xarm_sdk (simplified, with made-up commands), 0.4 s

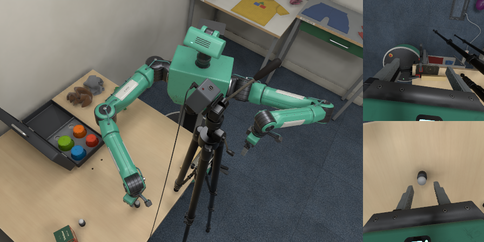R 733 -157 74, -1 0 -100, 94 -34 -1, 48. L 409 319 290, -1 -1 -100, 89 -46 0, 110. Base. Camera 1177 27 1418, -58 -4 -81, -22 97 11
right.set_servo_cartesian([733.0, -157.1, 74.3, -179.3, 0.5, 70.1])
right.set_gripper_position(370)
left.set_servo_cartesian([408.5, 319.4, 290.3, -179.9, 0.4, 62.6])
left.set_gripper_position(850)
base.move(0.0, 0.0, 0.0)

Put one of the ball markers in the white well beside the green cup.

right.set_servo_cartesian([736.3, -146.7, 70.2, -180.0, 0.5, 67.6])
left.set_servo_cartesian([408.4, 319.5, 290.3, -179.9, 0.4, 62.6])
base.move(0.1, 0.0, 0.0)
